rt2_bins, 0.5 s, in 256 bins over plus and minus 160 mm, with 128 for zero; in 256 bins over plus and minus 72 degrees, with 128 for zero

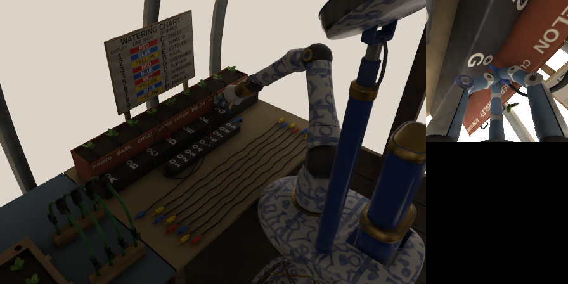R 683 -209 102, 75 0 -66, 66 1 75, 2, tips 0 -3 143, 12 5 145, -9 4 146. Base. Camera -322 887 1037, 55 -57 -62, -73 -68 -1

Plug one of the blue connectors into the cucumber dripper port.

0 129 131 116 132 129 128 249 128 128 128 128 128 128 128 128 128 128 128 128
